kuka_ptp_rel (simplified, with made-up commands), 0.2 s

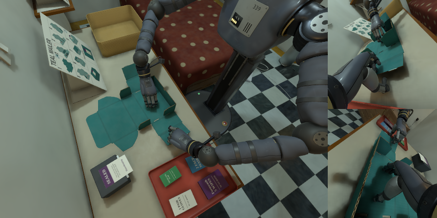R joints 53 34 -75 85 84 -49 -42, 518 -70 816, 2 1 -100, 18 98 1, 88, tips 11 -5 124, 20 97 125, 3 98 124, -12 99 122, -28 98 106. L joints 52 49 -78 76 129 -43 -84, 532 189 812, 7 -27 -96, -23 93 -27, 28, tips 16 -17 107, 16 -77 107, 6 -44 74, -10 -40 66, -21 -39 59. Torso joints 735. Camera 714 339 1513, -27 -39 -88, -85 52 3

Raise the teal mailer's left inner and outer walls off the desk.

R: GRIP(85.7)
L: PTP_REL {A1 -0.56, A2 -0.34, A3 0.23, A4 -0.56, A5 0.08, A6 0.04, A7 -0.61}
L: GRIP(27.8)
